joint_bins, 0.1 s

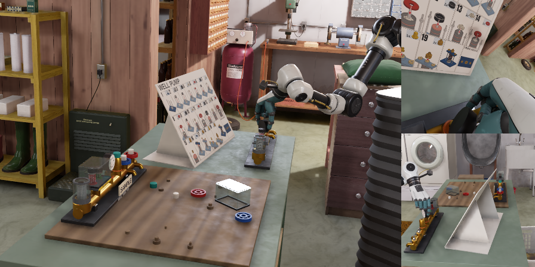R joints 31 5 78 -37 -112 84, 466 -404 990, 0 0 -100, -19 -98 0, 29, tips 15 17 125, 15 78 125, 6 44 74, -10 40 66, -21 39 60. Torso joints 446. Base. Camera 1891 808 1482, -65 -71 -28, -75 66 4

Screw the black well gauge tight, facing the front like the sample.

118 130 145 132 141 100 34 129 137 126 129 119 126 128 128 126 128 128 128 128 128 128 128 128 128 128
